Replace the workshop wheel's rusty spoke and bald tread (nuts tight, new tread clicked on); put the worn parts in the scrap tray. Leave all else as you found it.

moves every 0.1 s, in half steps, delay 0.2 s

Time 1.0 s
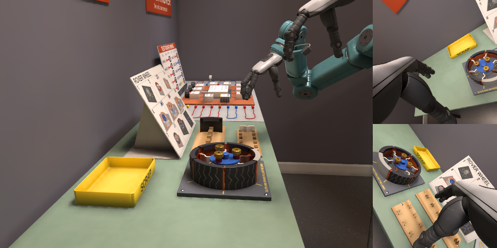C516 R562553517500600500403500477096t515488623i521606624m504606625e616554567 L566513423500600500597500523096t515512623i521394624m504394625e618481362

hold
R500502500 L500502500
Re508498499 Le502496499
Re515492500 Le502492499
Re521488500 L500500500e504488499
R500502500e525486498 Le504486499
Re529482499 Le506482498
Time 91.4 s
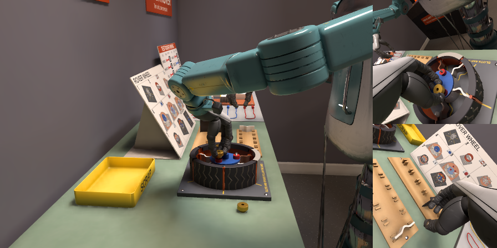C516 R552570562500600500402500478024t515527624i524566625m506566625e644539574 L520577452499600499445499417016t515468624i524437625m507437625e543513378

L501500502502420499500
L501500502502422499500
L501500502502424499500
L501500502500424500500
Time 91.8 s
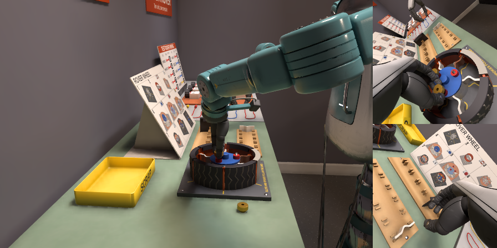C516 R552570562500600500402500478024t515527624i524566625m506566625e644539574 L520577452500600499508499400016t515468624i524437625m507436625e548509365

L501500502500414500500
L499500503500404500500
L497500503500396500500
L497500503501388502500
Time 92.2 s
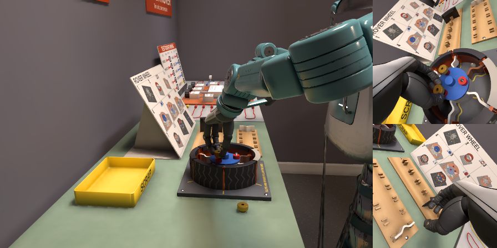C516 R552570562500600500402500478024t515527624i524566625m506566625e644539574 L521577452501600499560499420016t514468624i524437625m507436625e550513363

L496500501501384502500
L496500501498388501500e493548595
L498498501498422501500t505480493
L498498501498466501500
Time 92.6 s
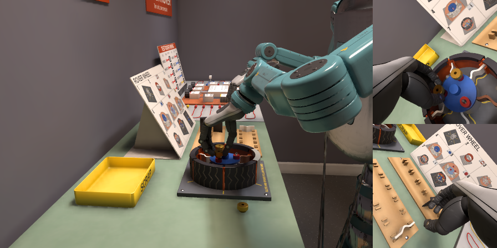C516 R552570562500600500402500478024t515527624i524566625m506566625e644539574 L521577452501600501599499486016t514468624i524437625m507437625e551526374

hold
L497500499498498501500
hold
hold
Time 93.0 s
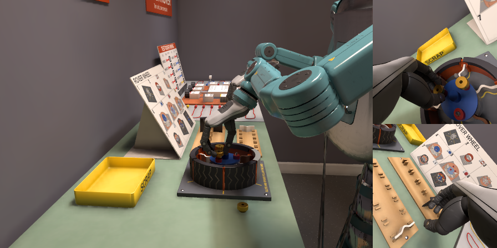C516 R552570562500600500402500478024t515527624i524566625m506566625e644539574 L521577452500600502598499520017t515469624i524437625m507437625e550530383

L498500501497502499500t502487496i499505498m500505498
L496500501497504499500t500498500i500501500m500501500
L496500501497504499500t500501500i500499500m500499500
L498500501499512498500t500501500i500498500m500498500
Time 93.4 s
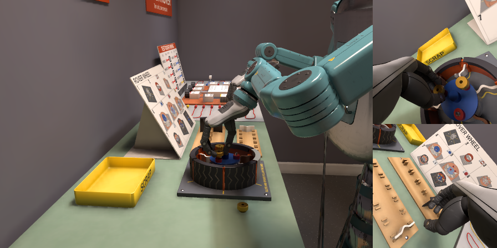C516 R552570562500600500402500478024t515527624i524566625m506566625e644539574 L521577452500600501598500520017t515469624i524437625m507437625e550530383

L499502498499548498500t501501500i500497500m500498500
L499502498498588501500t501501500i500497500m500497500e503460423
L499500496498608501500t500502499m500497500
L501500496499612498500m500499500
